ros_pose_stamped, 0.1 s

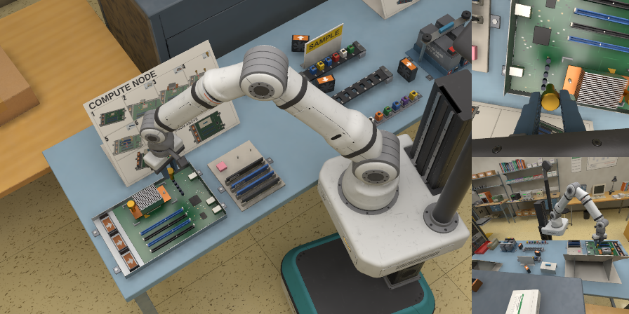R 557 -260 125, -1 0 -100, 87 50 -1, 23. Base. Camera 578 657 1558, -13 -52 -84, -94 33 -6
pose: {position: {x: 0.5571, y: -0.2603, z: 0.1252}, orientation: {x: -0.500, y: -0.866, z: 0.004, w: 0.003}}
gripper: {position: 0.0229}
base: {forward: 0.0000, left: 0.0000, turn_left: 0.000}

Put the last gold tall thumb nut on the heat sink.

pose: {position: {x: 0.5738, y: -0.2571, z: 0.1254}, orientation: {x: -0.424, y: -0.905, z: 0.000, w: 0.002}}
gripper: {position: 0.0169}
base: {forward: 0.0002, left: 0.0000, turn_left: 0.000}
